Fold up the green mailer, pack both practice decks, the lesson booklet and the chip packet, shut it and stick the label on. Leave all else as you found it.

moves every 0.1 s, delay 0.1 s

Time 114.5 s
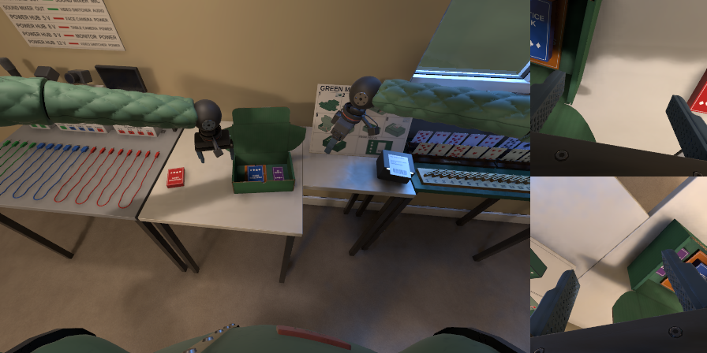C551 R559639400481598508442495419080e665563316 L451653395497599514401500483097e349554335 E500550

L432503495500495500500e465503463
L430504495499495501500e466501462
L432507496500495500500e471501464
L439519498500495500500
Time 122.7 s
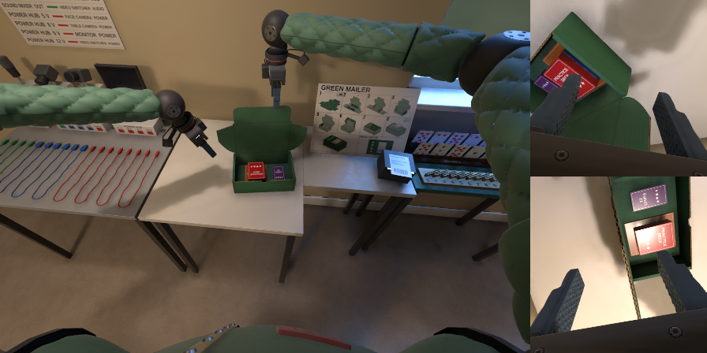C551 R508612426501600495507494400070e613548358 L446642404537592510451510587070e336551320 E500550

L514489545505535494500
L516501537504528495500
L510502519503515497500
L503498503
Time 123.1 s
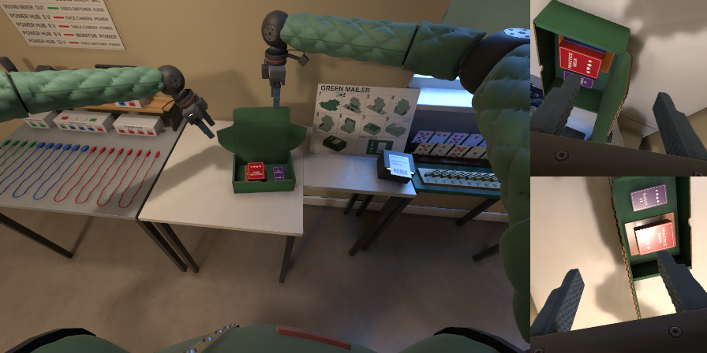C551 R507612427501600495507494400070e612548357 L450638420545589498490507599070e343556328 E500550

L501496496
hold
hold
hold
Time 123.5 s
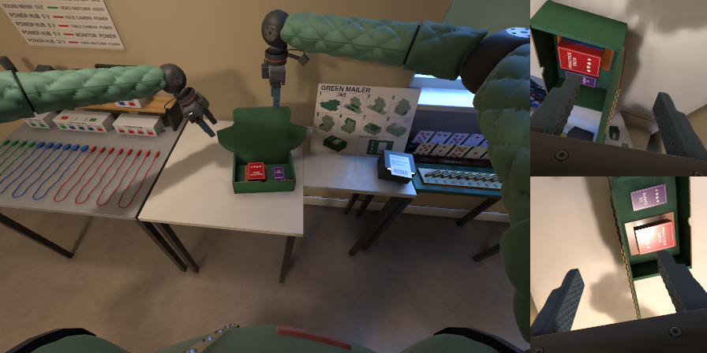C551 R507611426501600495507495400070e612548357 L451637420546589498494505600070e344557328 E500550

R503501500 L501501501
R503500500 L501500501
R503499499
hold
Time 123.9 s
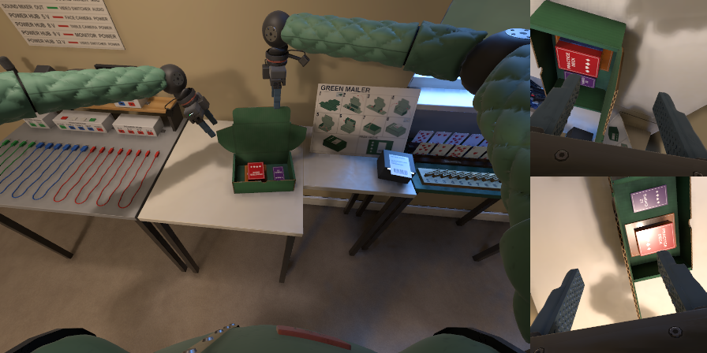C551 R508612426501600495507494400070e612549357 L451638421546589498493506600070e344557328 E500550

hold
hold
R500513498501500500475 L507506498500500501475e511504510
R500527496501500501464 L512514497500499501464e514506513
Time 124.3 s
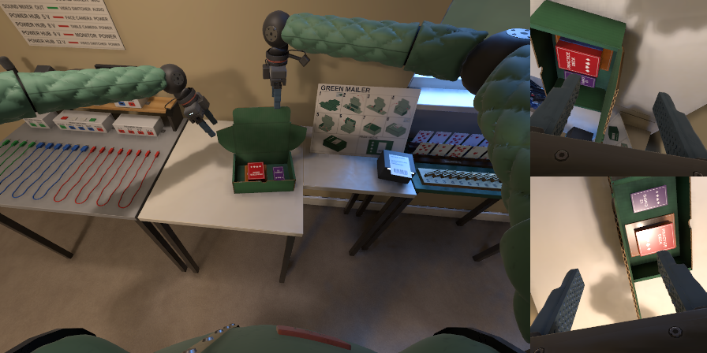C551 R508612426501600495507495400070e612549357 L451638421546589498493505600070e344557328 E500550

R501530496 L513516498
R502522498500500500466 L509513498500500501475
R500511498 L505506498
R500504497500500500490 L502502498501500500490
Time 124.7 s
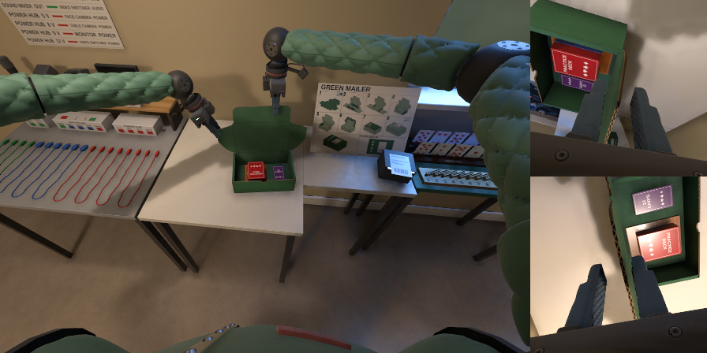C551 R508622425500600495507495400024e612554357 L455643420545589498493506600024e347558331 E500550

hold
R501499498500500500486 L501498498500500500486
hold
hold
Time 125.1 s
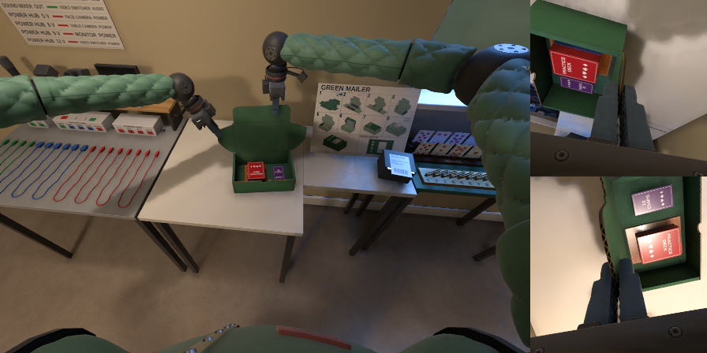C551 R507624425501600495507495400002e613555357 L455644420545589499493505600002e347558331 E500550

hold
R502499499502500500500
R502499497510500501500
R502500495520500502500e515498493 Le507504506
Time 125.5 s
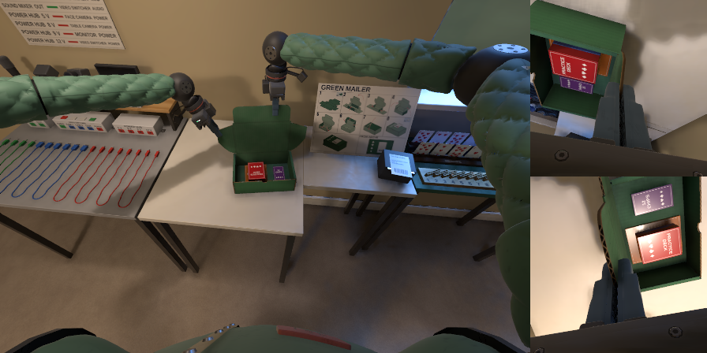C551 R508624425501600495507495400002e613555357 L455644420545589499493505600002e347559331 E500550

R503501492530501502500
R503502491536501502500e524498488 Le507504506
R502504491537500502500e520499490 Le507504506
R502505492535500502500e514507492 Le507503506
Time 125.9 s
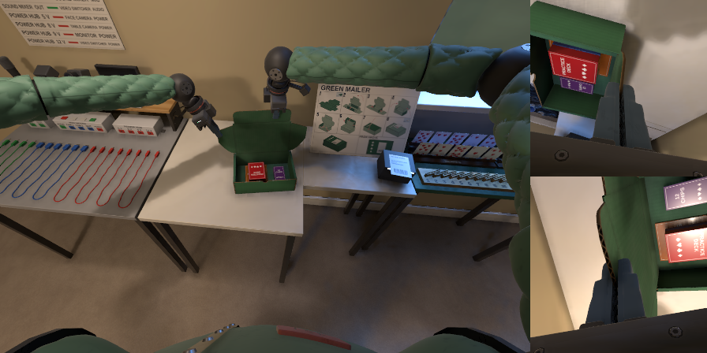C551 R508625422498594533507533406002e623552352 L455645420545589499493504600002e347558331 E500550

R501506492535500502500e510520494 Le507504505
R501507493535501502500e507531495
R501508493535501502500e503538496
R502508495535501502500e498542497
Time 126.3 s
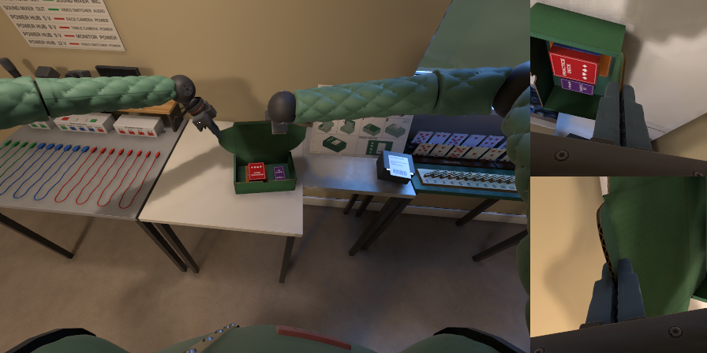C551 R508628419494561579505579439002e630563348 L455646421544590499493504600002e347559332 E500550

R501508497534501502500e494542498
R501509497536501502500e489544499
R501509498537501502500e484545500
R501509499537501502500e479542502
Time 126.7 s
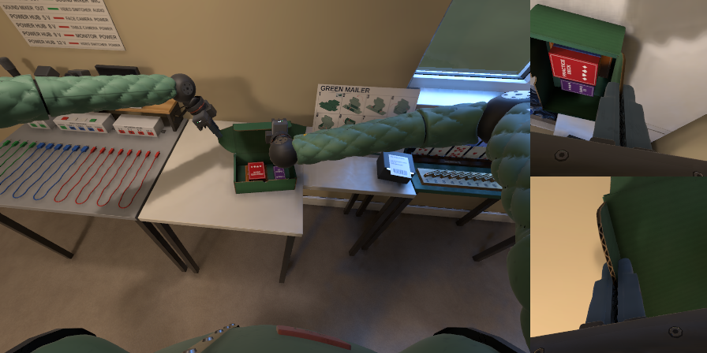C551 R508631418492515599501599485002e628579346 L455645421544590499492505600002e348558332 E500550

R501508500535502503500e475538504
R501507500530502502500e474531505
R501504499520502501500
R501500499505501500500
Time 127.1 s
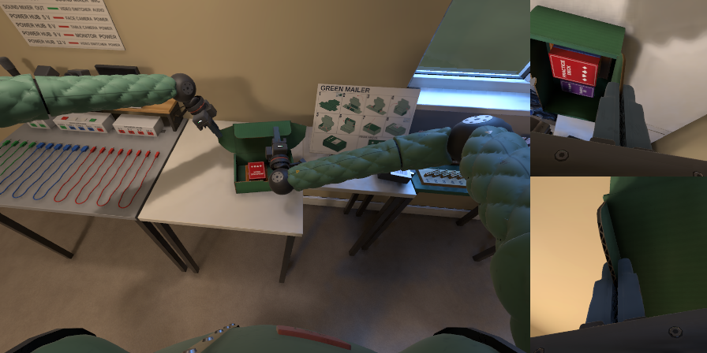C551 R508634418492473596498596527002e622589347 L455645421543590499492505600002e348558332 E500550

R502494499484501499500 L501498498
R502490499468501498538e518477497
R502488498461502498500e524485491
R501486496461502498500e524505484
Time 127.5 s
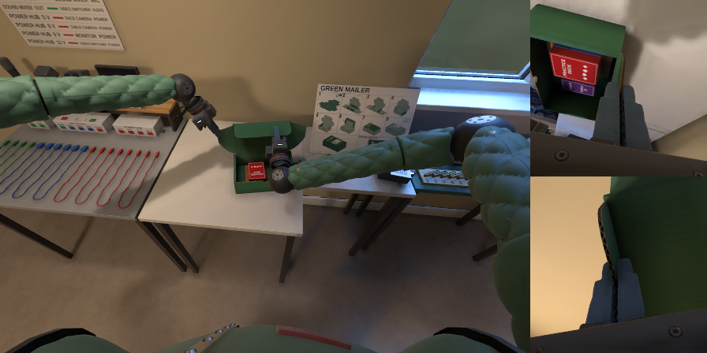C551 R508633418492496600500600504019e628584345 L455645421545590499493505600002e347559332 E500550

R502484491461500498500e520518481
R502479487463500498500e511517487
R502468482464500498500e502514494
R504461478465499499530e497509499
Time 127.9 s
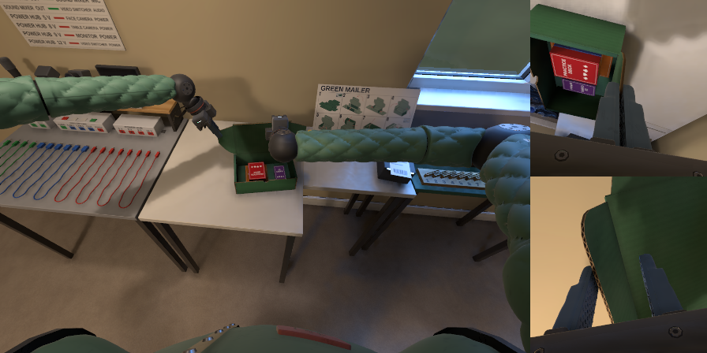C551 R508626414495549587504587451040e634590339 L455645421545589499493505600002e347559332 E500550

R525471484466497504500e517500488
R551488495469495509500e540491472
R569498503470495513500
R568503506471495514500
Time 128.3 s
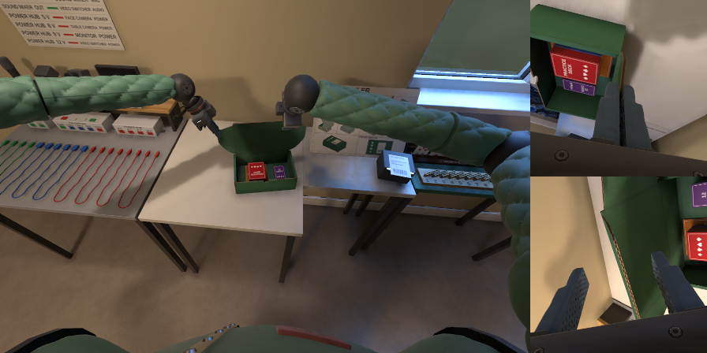C551 R519616410488580559503560420070e643589333 L455645421545589498493505600002e348559332 E500550

R552517517470494515500
R530534529470494515500
R511548537470494514500
R500550537472495513500
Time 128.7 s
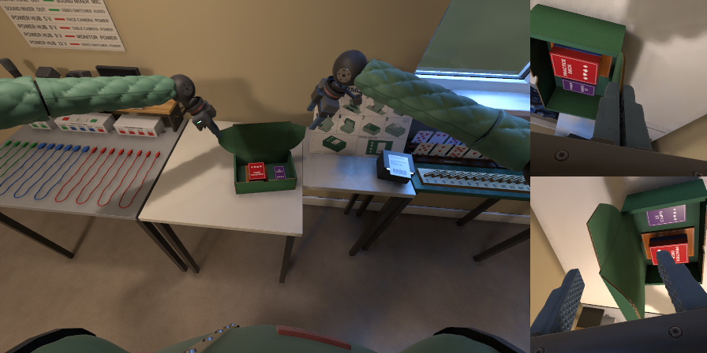C550 R539626419464592514503516401070e649591327 L454646421545589499493505600002e347559333 E500550

R496533523481496509500
R498511507
hold
hold
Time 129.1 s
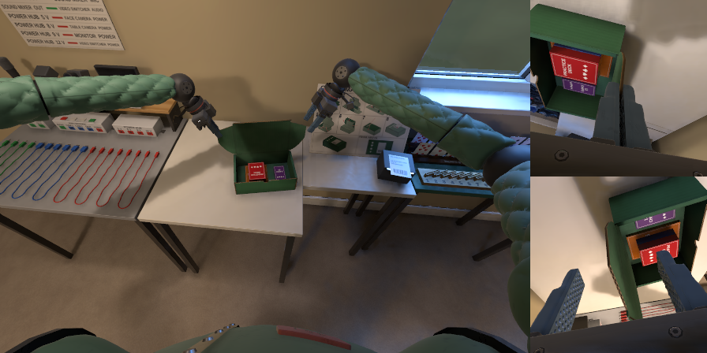C551 R539638427454589491507494400070e642595330 L455646420545589498493506600002e347559331 E500550

hold
hold
R499500500
R498499500 L499498499
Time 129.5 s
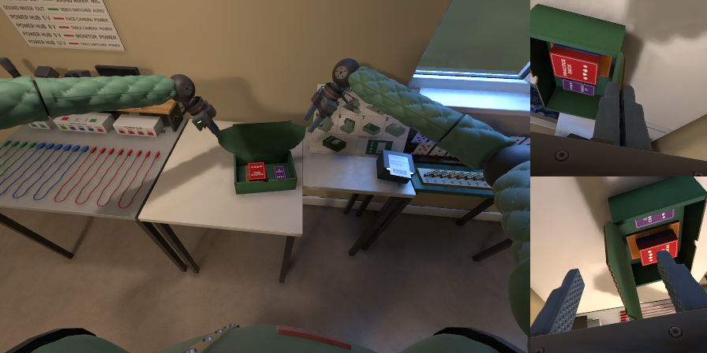C551 R539638427455589492507495400070e642595331 L455646421545589499493505600002e347559332 E500550

hold
hold
hold
hold
R496508504500498500475
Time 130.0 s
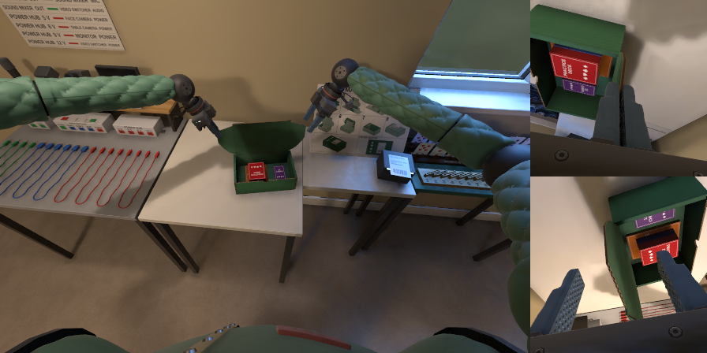C551 R538638427455589492507495400070e642595331 L455646420545589499493505600002e347559331 E500550

R493517507500495500464
R491520505
R493514501500498499471
R496508498
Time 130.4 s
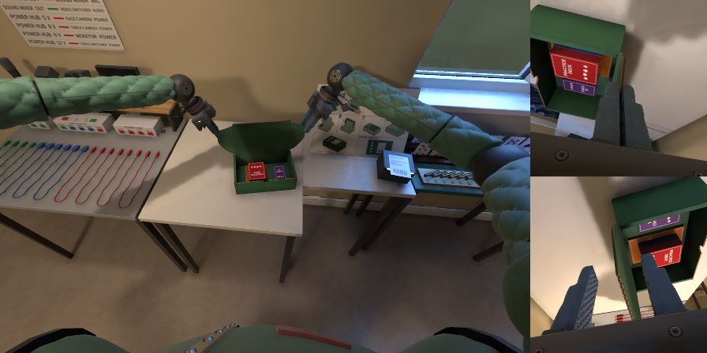C551 R536643429455589490512495401034e638598333 L454646420545589498493506600002e347559331 E500550

R499502498500500500490
hold
R500498499500500500486
R500498499
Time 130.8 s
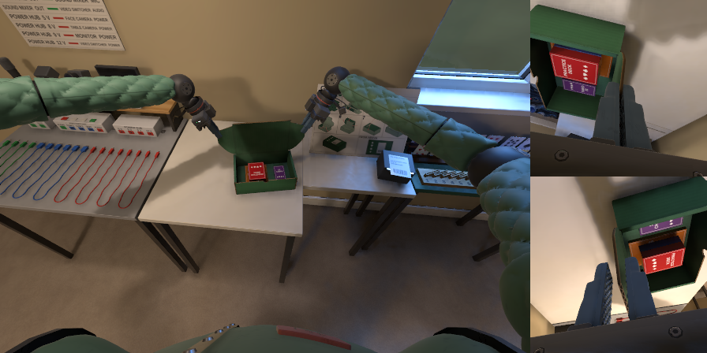C551 R535646429456589490512494401005e636599333 L454646420545589499493505600002e347559331 E500550

L500497499
hold
R500498498501502500500 L500497498500498500500
R501498495501509500500e502500499 L502497493500488499500
R501498491500517499500 L503497487500478499500
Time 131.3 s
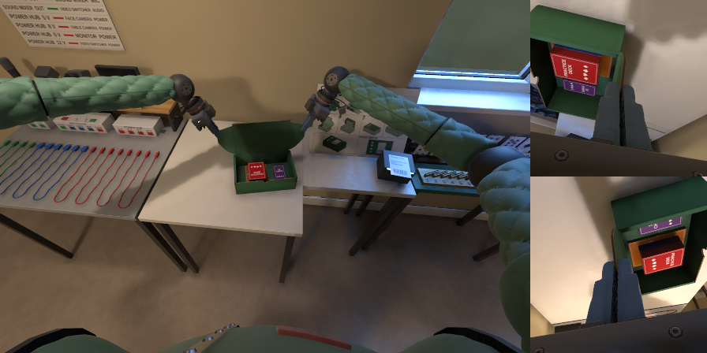C551 R535646429456589491510495401002e638598332 L454646420545589500490505599002e346558330 E500550

R500498487500525499500 L505497484501472500500
R499498485500529498500 L506497484500470500500
R497498485500532498500 L508497486500468500500e503489503
R496498486499532498500 L509498487499469501500e504499504
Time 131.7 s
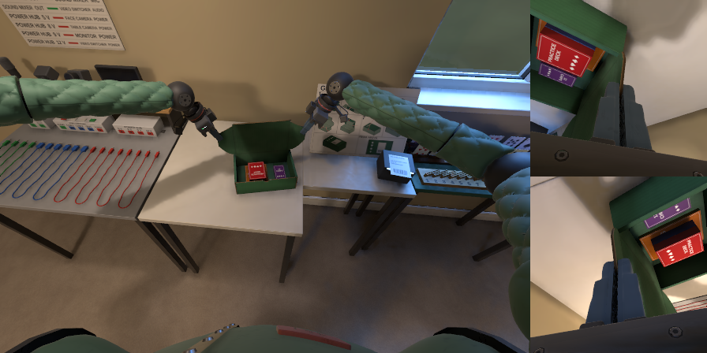C551 R535645425456590505479496402002e644599327 L456645415541590516456504590002e342554327 E500550

R494499486500532498500 L511499488500468501500e505520504
R492500486501532498500 L512500488501468501500e504533503
R490499485503533499500 L513499488503467501500e508539505
R489501484505534500500 L515501486505466501500e514541509
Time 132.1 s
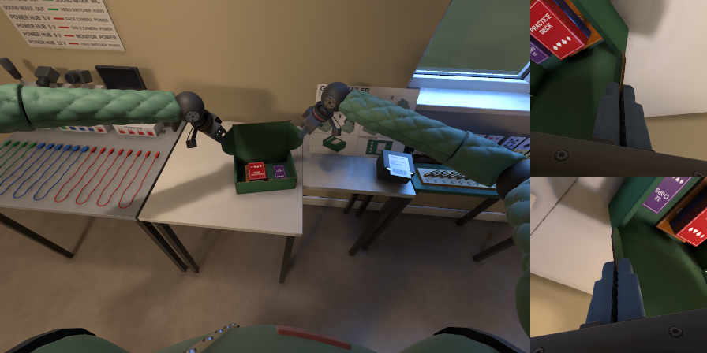C551 R532645420466590525437498423002e648600324 L460645411527590533420502560002e342558327 E500550

R488502484507534501500 L516502486508465500500e520534514
R487504484508533503500 L516503488509466499500e525528518
R488506484510530504500 L516505488511469499500e527526519
R490507485512525504500 L514506489513475498500
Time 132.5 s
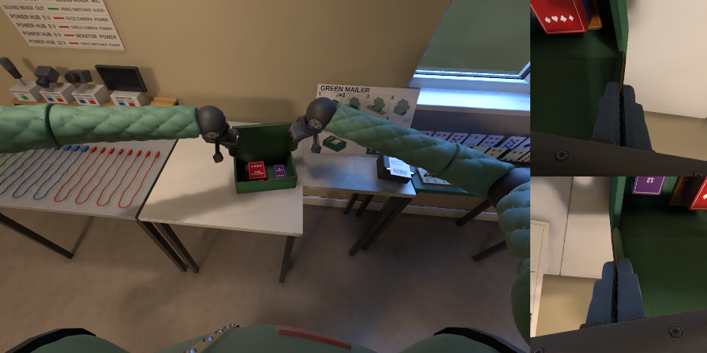C551 R527646413484585550405501468002e644609322 L467646405503585552400498508002e351574334 E500550

R494509486515517505500 L510508488516483499500
R497511485517510505500 L505511486518491500500
R500515484520504504500 L503514484520496501500
R501517484522502503500 L502516484522498502500e509527498
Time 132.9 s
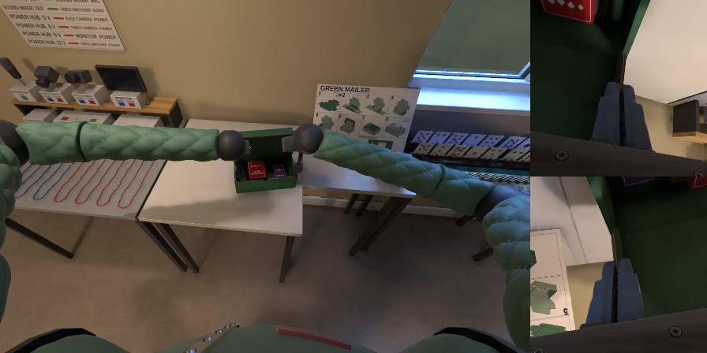C551 R524650407492571570401499489002e643620314 L470650400491571570401500487002e355585334 E500550

R503519486524501503500 L502518485524499503500e511528499
R503520488524500503500 L501519488524500503500e511528498
R502520490521500502500 L500519490521500503500
R501517492518500502500 L500516492518499502516
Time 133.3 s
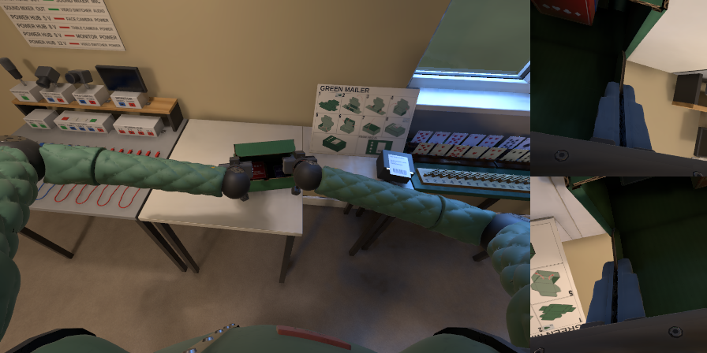C550 R525658402490543590401499489002e646631301 L471658396489543590401501487002e359596334 E500550

R500512494512500501500 L500510494513499501500
L499504496
R500501499501500500500
hold
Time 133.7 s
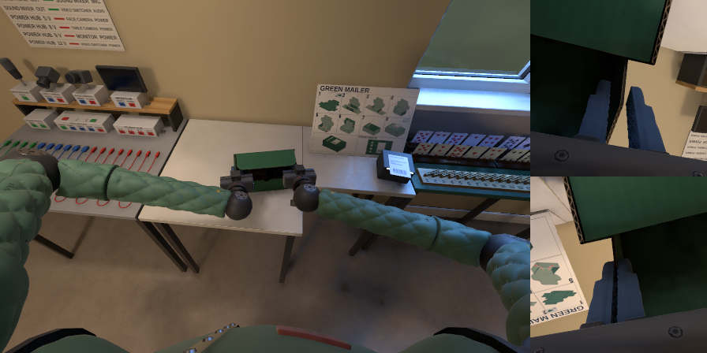C550 R525662401489530595401499489002e645635296 L471662394487528595401501487018e361601333 E500550

L501498495
L501496490e501499501
L496490476496500500500e493495497
L487482461492500499500e480490489
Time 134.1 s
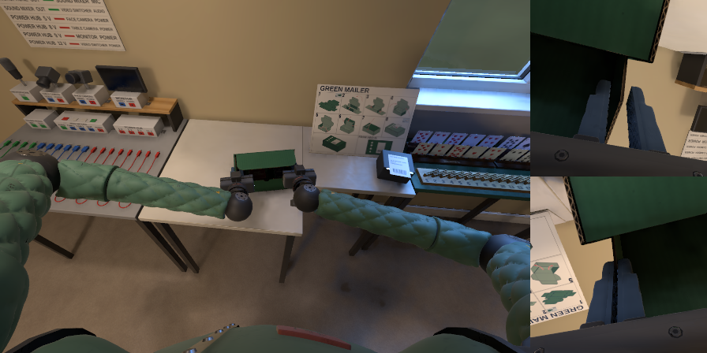C550 R525662401489529595401499489002e645636296 L471661392488529595401501487018e361601333 E500550

L474476466482500498500e464476481
L462473486472500497500e451473467
L463472509466500496500e454481463
L477474526466500495500e475496476
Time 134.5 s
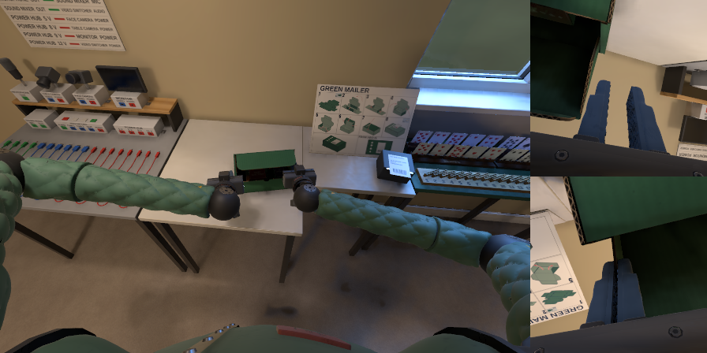C550 R525662401489529595401499489002e645636296 L460652382489557582401500486018e343592321 E500550

L492474539467500496500e499506497
L504475547465500496500e521518514
L514479549462500495482e539515532
L531491541461500494500
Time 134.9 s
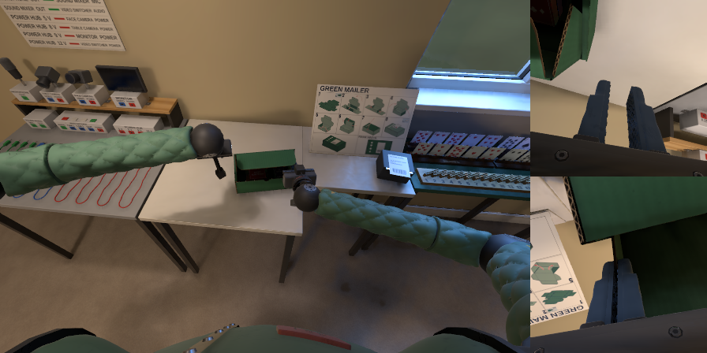C550 R525662401489529595401499489002e646636297 L457643396492586551401499486018e344594321 E500550

L546503531461501495500
L555515516461501495500
L558519509460500495500
L557524504460500495500e584509540
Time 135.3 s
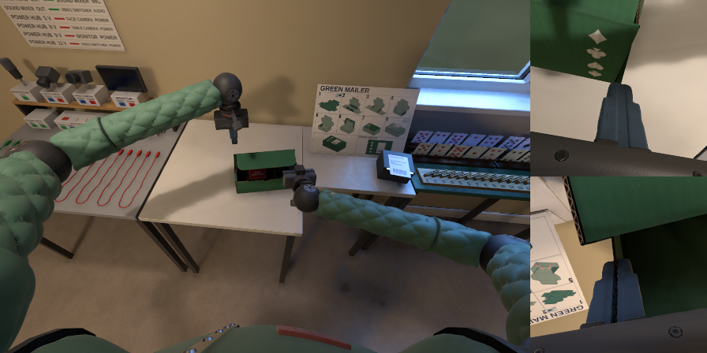C550 R525662401489529595401499489002e645636296 L473644410500600497401500487000e369598340 E500550

L556524503462501495500e582492539
L535516500476500497500e554488525
L514508496e525496510
L498503495
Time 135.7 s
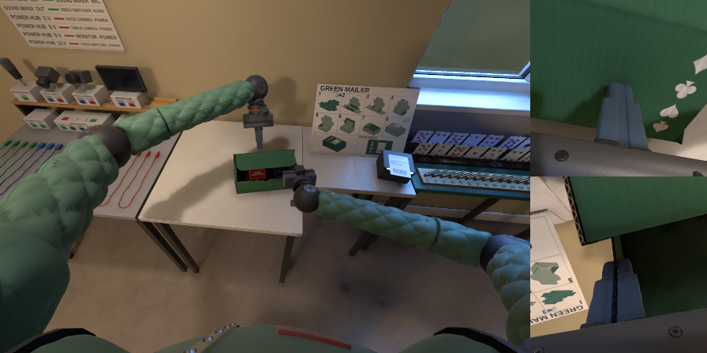C551 R524662400489529595401499489002e644636295 L494654411506585447401499488000e397598353 E500550

L497500496
hold
L500499499500500500500
R500499499500500500516
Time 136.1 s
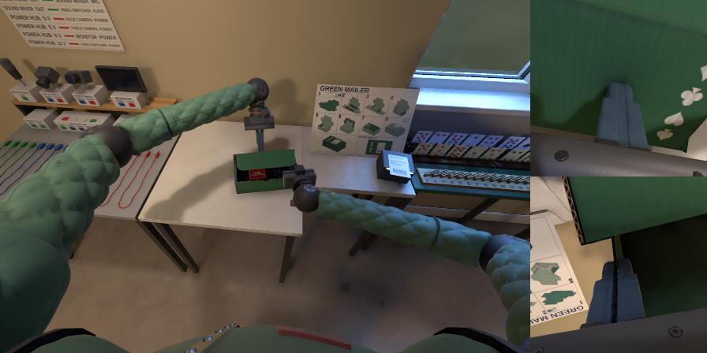C551 R525662401489529595401499489002e645636296 L494655410506585448401500488000e398598353 E500550

R501499500
R502499501
R502497497
R501495490499500500500e503497502
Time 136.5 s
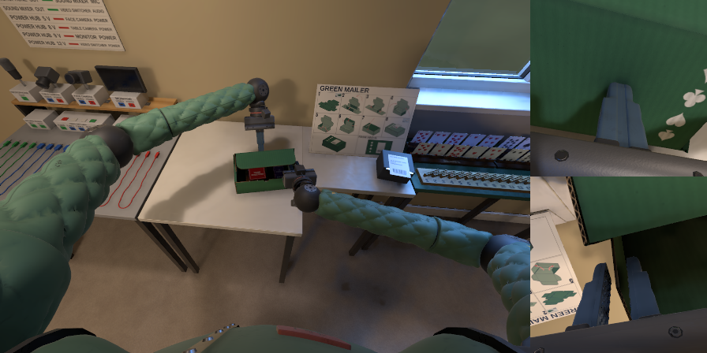C551 R525662401489529595401499489018e645635295 L494655410506585448401500488000e397598353 E500550

R501492479494500499500e507492502
R502490472488500498500e509488504
R501491470478500497500e507482512
R499493470470500497500e502478522
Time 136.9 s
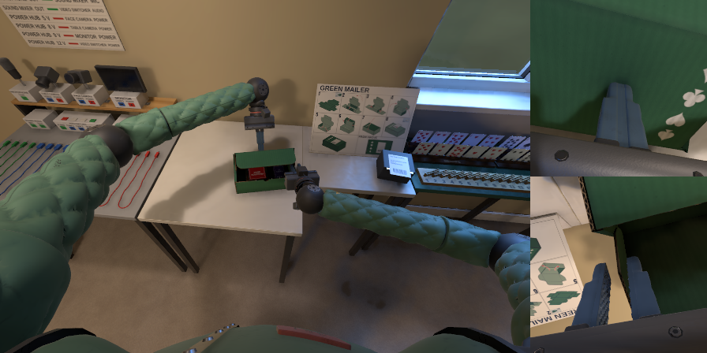C551 R526660394489537592401499489018e648632295 L494654410506585448401500488000e397598353 E500550

R497493469464500496500e497477529 L500502498
R495496467461499495482e491481532 L501506497
R490497468460499495500e482486535 L502508495
R485496470460499495500e473492538 L501508494
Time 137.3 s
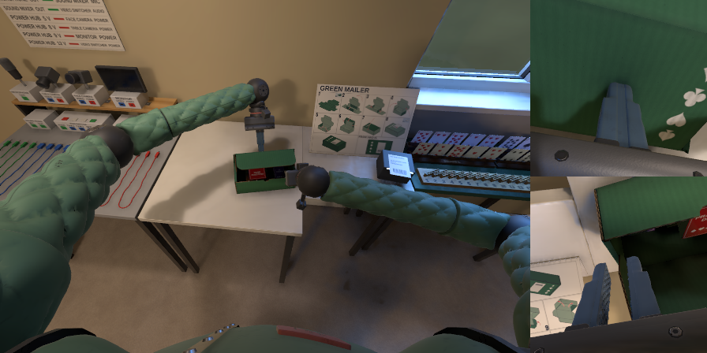C551 R526658380493580560401499489018e647622308 L495656410506585448401500488000e398599353 E500550

R478495476460499495500e462499541 L501506494
R472494483460500495500e452503543 L500506493502500500500
R467493489459500495500e445503544 L500504495
R466493492460499495500e449486549
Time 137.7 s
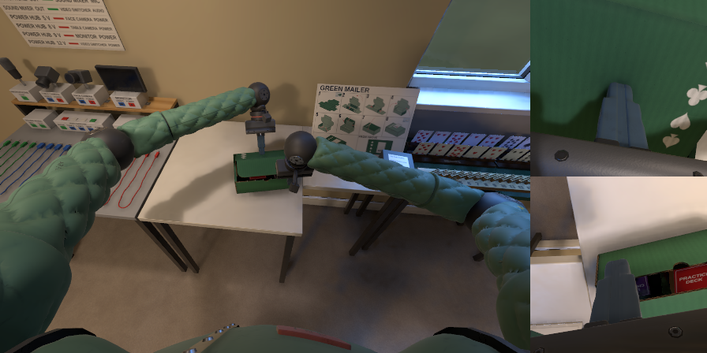C551 R518657372498599516401500488000e636622319 L495658408506585448401500488000e397600352 E500550

R474496499471499496500e465473544
R487499509486500498500e484469531
R496508512500500500500e497476516
R499514512508500501500e502486507
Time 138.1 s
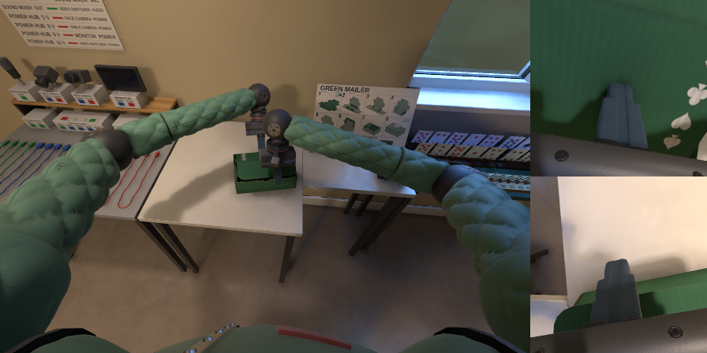C551 R509657372503597476401500488000e623611336 L496659407506586449401500488000e397600351 E500550

R499518511512500502500e503497500
R498518513514500502500
R498517515515500502500
R497515516514500502500
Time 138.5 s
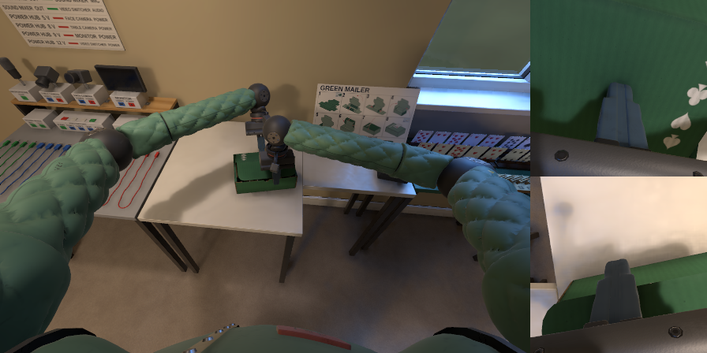C551 R508664378501600493401500487000e625611335 L495659407506586449401500488000e397600351 E500550

R497512516513500502500
R498508516512500501500e498511495
R498505513509500501500e496512495
R498503510505500501500
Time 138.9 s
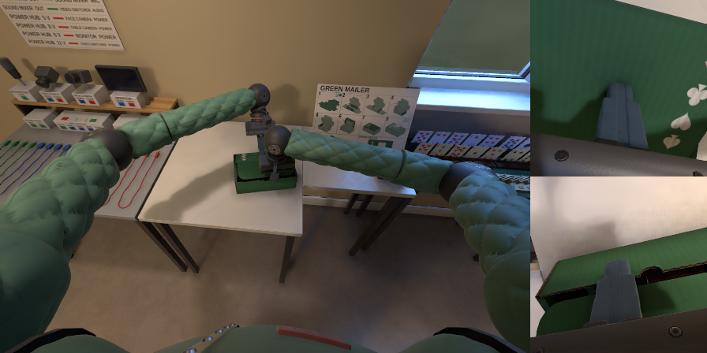C551 R507669384499600509401500487000e625613333 L495659407506586449401500488000e397600351 E500550

R499501507
R499501504
R499501502501501500500
L500501497500500500500
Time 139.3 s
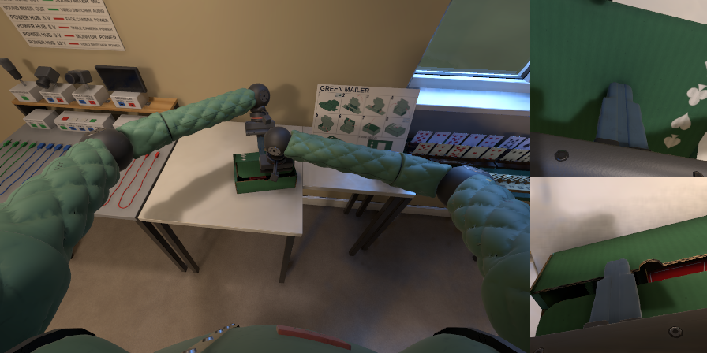C551 R507670387498599513401500487000e625615333 L495659408506586449401500488000e397600352 E500550

hold
hold
L501503495503500500500
L501507494507500501500
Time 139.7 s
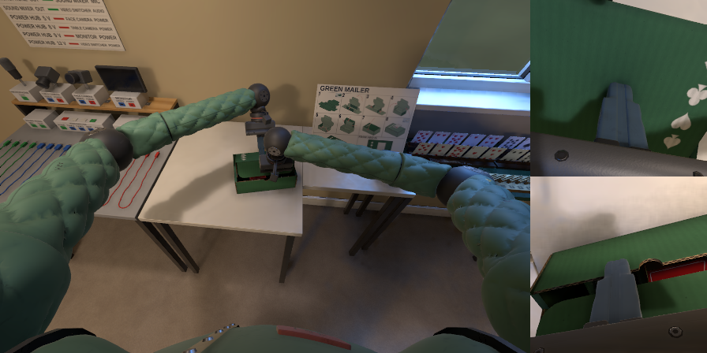C551 R507670387498599513401500488000e625615333 L495659408506587451401500488000e396600352 E500550

R499501501503500500500 L501510492510500501500
R500501501507500500500 L501510493511500501500
R500501500512500501500 L500510493510500501500
R500500499515500502500 L500509494510500501500
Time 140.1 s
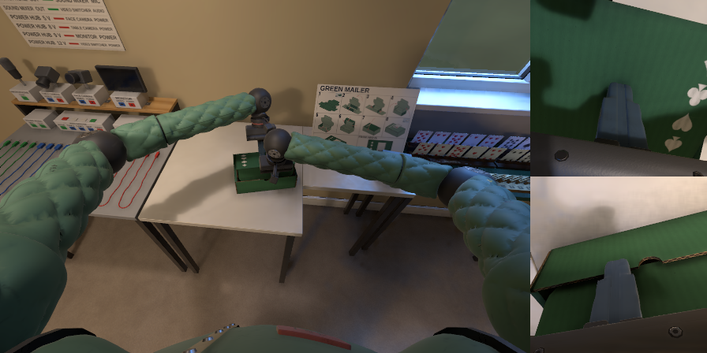C551 R507670387498598519401500488000e626615333 L496662406505593462401500487000e393601350 E500550

R500497494515500502500 L500509495510500501500
R500493488514500502500 L501509496510500501500
R502485480514500502500 L500510496510500501500
R504478473514500501535 L500510496510500502500
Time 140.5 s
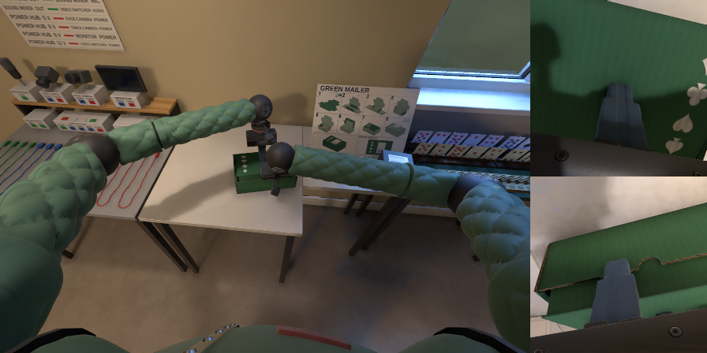C551 R507668384495592539401500488000e630617328 L496666405503597476401500487000e389601348 E500550

R521481477513497494500e521490490 L500509497508500501500
R546492489511493485500e530478490 L500507498505500501500
R563499497511490479500e537472486 L500506498e504501501
R566500499510490477500e537474482 L500505498
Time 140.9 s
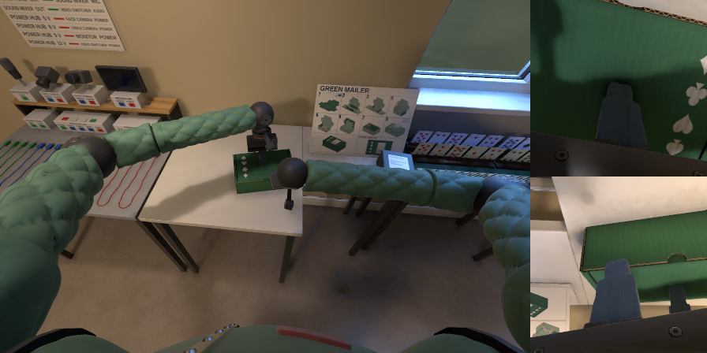C551 R524663377505582557404519480000e644610322 L496670405501599486401500487000e387602348 E500550

R567499499510490477500e536473479 L500503499
R567499499510490476500e536473477 L499503499500500499520
R566500499510490476500e534475474 L499493501
R566500500510490476500e533476471 L498478505501500500500
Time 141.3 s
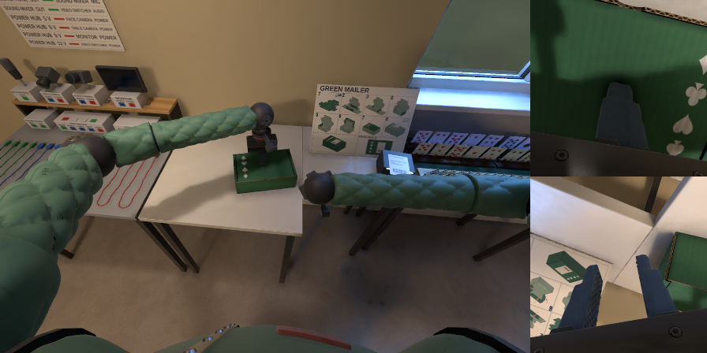C550 R551663378521569570419552472035e659599311 L495669405502599487401500487010e386601348 E500550

R567500499510490476500e534476467 L497469514
R567499498511490477500e532476465 L495470523501500500500
R567498498511490477500 L494476530502500500500
R566499499511490476500 L493480533
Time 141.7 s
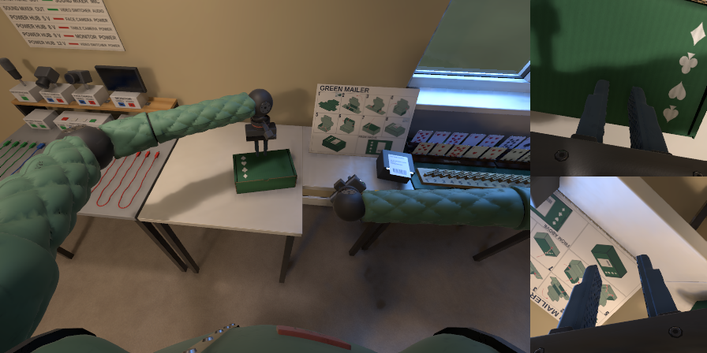C551 R579663378529548583446580473035e673588295 L494658414501599489401500487020e387595350 E500550

R564500498510490477500e524481462 L495488523
R565500499510490477500e522480462 L497494510
R566499500511490477500e519481463
R566500500511490477500e516483465
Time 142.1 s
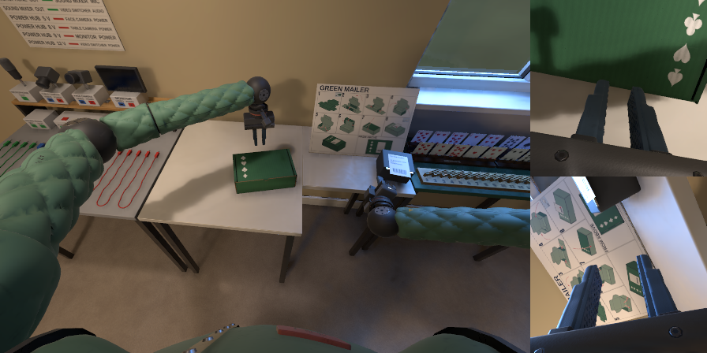C551 R603664378529528591475594479035e681582282 L492655420501599489401500487020e389593352 E500550

R559506508508493483500e510489478
R553515520504496491500e503497493
R533514521
R513505510500500499500
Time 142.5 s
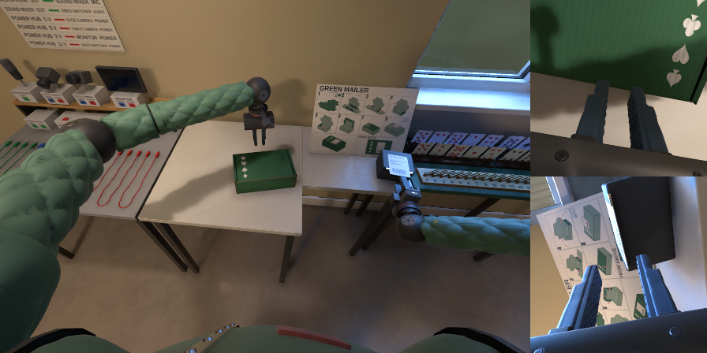C550 R628669385525514596496599487035e686576271 L492655421501599489401500487020e388593352 E500550

R501499501
hold
hold
L499498499
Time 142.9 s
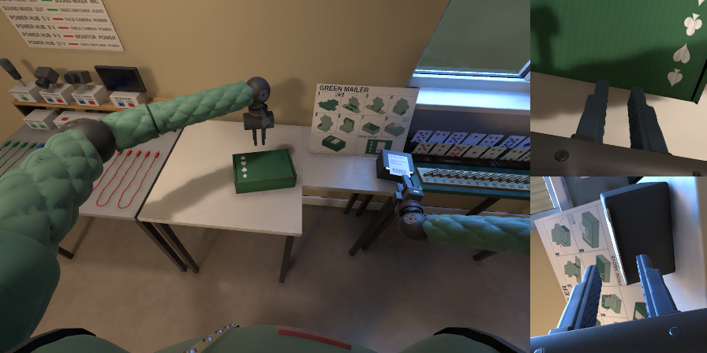C551 R628669385525514596497599487035e686576271 L492655420501599489401500487020e388593352 E500550

R499498499
R498497499 L498499499
hold
hold
